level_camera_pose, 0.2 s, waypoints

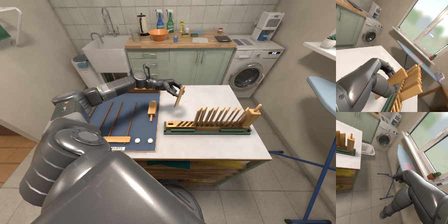R 541 219 -80, 0 100 0, 59 0 81, 96, tips 15 -12 123, 21 106 124, 4 106 125, -13 107 122, -28 104 102. L 58 387 470, 71 31 -64, -65 -7 -76, 26, tips 15 -25 124, 23 -67 125, 6 -67 126, -10 -43 56, -22 -42 51. Base. Head 36 48. Camera 1412, -1 75 66, 100 1 0
R635555230500600500559500581096t500500500i500500500m500500500r500500500l500500500 L514597367571531436435493424026t500500500i500500500m500500500r500500500l500500500 B500500500 E500500

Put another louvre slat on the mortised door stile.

L522598355570518431430498428011t502478493i500510497m499514494 E501500
